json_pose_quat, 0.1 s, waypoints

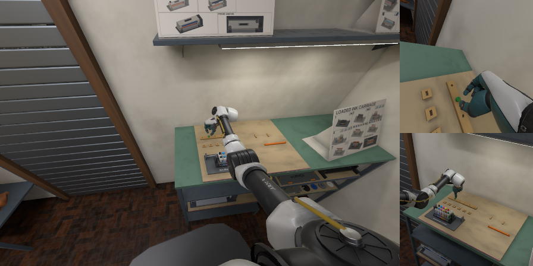R 666 -288 54, 3 2 -100, 87 50 3, 6, tips 15 32 124, 15 61 125, 6 44 75, -10 40 66, -21 39 60. Base. Camera 78 -30 665, 69 -22 -69, -31 -95 0
{"arm": {"position": [0.666, -0.288, 0.054], "rotation": [0.009, 0.500, 0.866, 0.015], "gripper": 0.006, "thumb": [0.015, 0.032, 0.124], "index": [0.015, 0.061, 0.125], "middle": [0.006, 0.044, 0.075], "ring": [-0.010, 0.040, 0.066], "little": [-0.021, 0.039, 0.060]}, "base": [0.000, 0.000, 0.000]}

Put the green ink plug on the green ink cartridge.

{"arm": {"position": [0.664, -0.286, 0.047], "rotation": [0.004, 0.501, 0.865, 0.009], "gripper": 0.008, "thumb": [0.015, 0.030, 0.124], "index": [0.015, 0.063, 0.125], "middle": [0.006, 0.043, 0.074], "little": [-0.021, 0.039, 0.059]}}
